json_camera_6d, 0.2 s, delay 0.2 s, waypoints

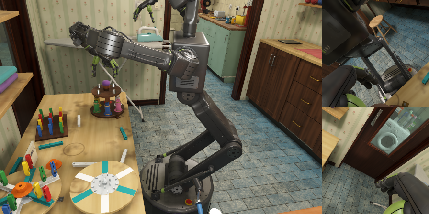R -107 -556 1463, -5 87 48, -100 -7 2, 96, tips 15 -12 123, 21 106 124, 4 106 125, -13 107 122, -28 104 102. L -271 -156 1095, -6 88 48, -100 -3 -6, 80, tips 15 1 125, 24 -94 125, 6 -94 125, -9 -40 66, -21 -39 60. Base. Camera 1437, 5 -87 -49
{"right": {"position": [-0.107, -0.556, 1.463], "rotation": [-0.056, 0.480, -0.875, -0.997, -0.073, 0.023], "gripper": 0.096, "thumb": [0.015, -0.012, 0.123], "index": [0.021, 0.106, 0.124], "middle": [0.004, 0.106, 0.125], "ring": [-0.013, 0.107, 0.122], "little": [-0.028, 0.104, 0.102]}, "left": {"position": [-0.271, -0.156, 1.095], "rotation": [0.039, 0.481, -0.876, -0.997, -0.033, -0.063], "gripper": 0.080, "thumb": [0.015, 0.001, 0.125], "index": [0.024, -0.094, 0.125], "middle": [0.006, -0.094, 0.125], "ring": [-0.009, -0.040, 0.066], "little": [-0.021, -0.039, 0.060]}, "base": [0.000, 0.000, 0.000]}

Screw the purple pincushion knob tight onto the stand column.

{"right": {"position": [-0.107, -0.556, 1.464], "rotation": [-0.056, 0.482, -0.875, -0.997, -0.074, 0.023], "gripper": 0.096, "thumb": [0.015, -0.012, 0.123], "index": [0.021, 0.106, 0.124], "middle": [0.004, 0.106, 0.125], "ring": [-0.013, 0.107, 0.122], "little": [-0.028, 0.104, 0.102]}, "left": {"position": [-0.254, -0.131, 1.012], "rotation": [0.444, 0.452, -0.774, -0.894, 0.170, -0.414], "gripper": 0.079, "thumb": [0.015, 0.000, 0.125], "index": [0.024, -0.094, 0.126], "middle": [0.006, -0.094, 0.125], "ring": [-0.009, -0.040, 0.066], "little": [-0.021, -0.039, 0.060]}, "base": [0.000, 0.000, 0.000]}
